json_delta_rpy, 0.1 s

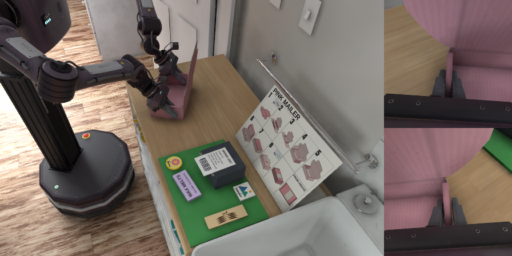R 575 -64 37, 65 1 -76, 2 -100 0, 15. L 565 145 39, 66 3 -75, 3 -100 -2, 9. Base. Camera 810 -889 885, -13 66 -74, 98 20 0

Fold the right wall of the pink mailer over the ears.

{"right": {"grip": 0.44}, "left": {"grip": 0.29}}
